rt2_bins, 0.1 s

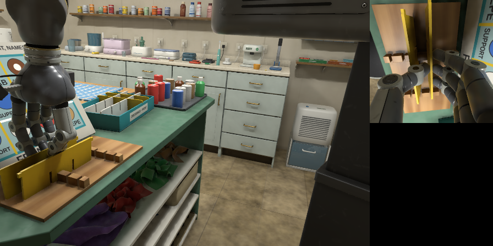R 410 343 871, 8 3 -100, 95 31 8, 1, tips 0 -14 176, 30 10 178, 0 11 179, -30 12 179. Base. Camera -130 513 1109, 64 -69 -33, -72 -69 5

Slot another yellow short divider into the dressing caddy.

0 128 128 128 128 128 128 255 128 137 124 128 123 126 128 123 126 128 123 126 128 128 128
